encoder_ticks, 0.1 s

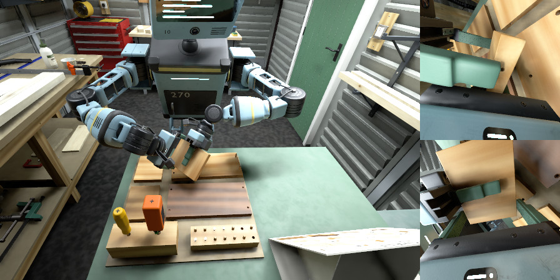R joints 113 27 -86 80 -50 85 5, 479 -45 942, -51 49 -71, 51 -49 -71, 110. L joints 116 30 -97 119 -135 56 -30, 511 -13 920, 52 -49 -70, -50 49 -71, 18. Torso joints 388. Base. Camera 1045 13 1461, -78 8 -63, 7 100 4
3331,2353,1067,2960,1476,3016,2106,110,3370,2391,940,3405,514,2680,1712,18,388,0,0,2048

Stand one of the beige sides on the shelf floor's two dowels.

3352,2352,1082,2912,1478,3071,2054,110,3391,2421,922,3422,572,2668,1646,0,388,0,0,2048
